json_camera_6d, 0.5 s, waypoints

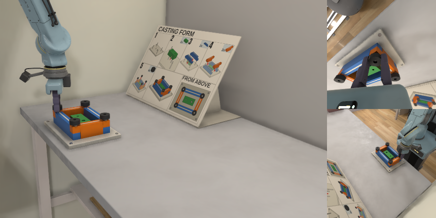R -328 -14 1034, -4 95 32, -21 -32 92, 26. Camera 390, 4 -95 -31
{"arm": {"position": [-0.328, -0.014, 1.034], "rotation": [-0.977, 0.032, -0.212, -0.211, -0.317, 0.925], "gripper": 0.026}}

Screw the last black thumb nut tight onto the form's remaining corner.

{"arm": {"position": [-0.313, -0.011, 1.030], "rotation": [-0.595, -0.274, 0.756, 0.803, -0.161, 0.574], "gripper": 0.000}}
